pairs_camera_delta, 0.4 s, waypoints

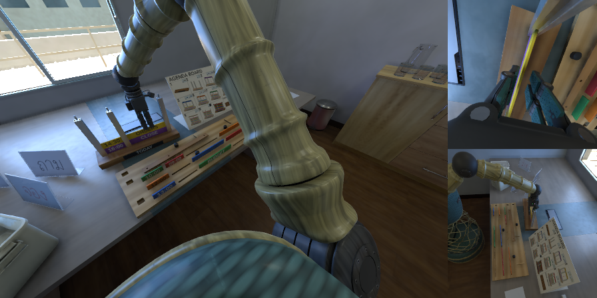R -385 -126 748, 0 72 69, 61 55 -58, 24. Camera 545, 0 -72 -69

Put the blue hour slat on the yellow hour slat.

position x=+42 y=+26 z=-58
